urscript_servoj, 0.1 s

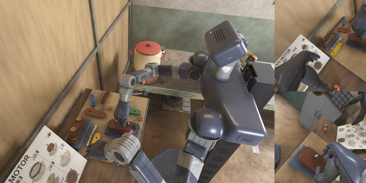R joints 18 68 -71 91 81 -76 -26, 426 56 100, 2 -3 -100, -2 100 -3, 21, tips 16 21 107, 17 71 107, 6 43 71, -10 40 63, -21 39 57. L joints 71 67 -45 108 74 -101 1, 438 326 216, 0 0 -100, -94 34 0, 96, tips 15 12 123, 21 -106 124, 4 -106 125, -13 -107 122, -28 -104 102. Torso joints 529. Base. Camera 269 640 912, 12 -72 -69, -98 -20 4
servoj([0.3228, 1.1875, -1.2392, 1.5928, 1.4212, -1.3196, -0.4470]) # right
rq_move(200) # right
set_thumb([0.016, 0.021, 0.107]) # right
set_index([0.017, 0.071, 0.107]) # right
set_middle([0.006, 0.043, 0.071]) # right
set_ring([-0.010, 0.040, 0.063]) # right
set_little([-0.021, 0.039, 0.057]) # right
servoj([1.2307, 1.1699, -0.7859, 1.8862, 1.2983, -1.7582, 0.0229]) # left
rq_move(0) # left
set_thumb([0.015, 0.012, 0.123]) # left
set_index([0.021, -0.106, 0.124]) # left
set_middle([0.004, -0.106, 0.125]) # left
set_ring([-0.013, -0.107, 0.122]) # left
set_little([-0.028, -0.104, 0.102]) # left
set_torso([0.529])
set_base([0.000, 0.000, 0.0000])

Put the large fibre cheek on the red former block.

servoj([0.3214, 1.1885, -1.2388, 1.5922, 1.4219, -1.3201, -0.4463]) # right
rq_move(185) # right
set_thumb([0.016, 0.017, 0.106]) # right
set_index([0.016, 0.075, 0.108]) # right
set_middle([0.006, 0.044, 0.074]) # right
set_ring([-0.010, 0.040, 0.066]) # right
set_little([-0.021, 0.039, 0.059]) # right
servoj([1.2300, 1.1708, -0.7858, 1.8871, 1.2984, -1.7587, 0.0247]) # left
set_base([0.000, 0.000, 0.0007])
